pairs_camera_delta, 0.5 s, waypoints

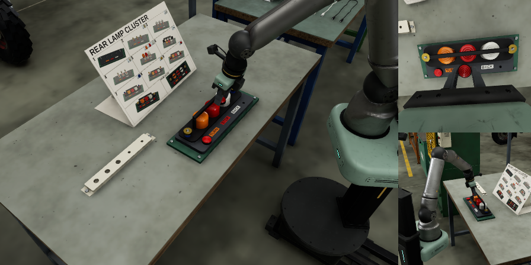R 73 -114 1046, -20 56 80, 60 -58 56, 32. Base. Camera 810, 1 -69 -73

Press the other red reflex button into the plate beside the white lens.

position x=+80 y=-37 z=+77 rotation rx=-0.1 ry=+2.9 rz=+3.0 grip=-10 | base forward=+0 left=+0 turn_left=+0.0
